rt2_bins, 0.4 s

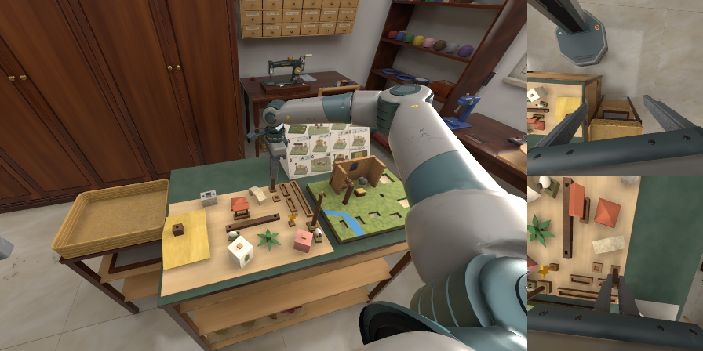R 671 -358 899, 0 -1 -100, 98 -21 0, 13. L 462 317 1150, 0 0 -100, 0 100 0, 128. Base. Head -27 41. Camera 130 -38 1451, 66 -34 -67, -45 -89 0

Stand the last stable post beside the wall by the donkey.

0 128 127 142 128 128 128 255 128 128 128 128 128 128 0 128 128 128 128 128
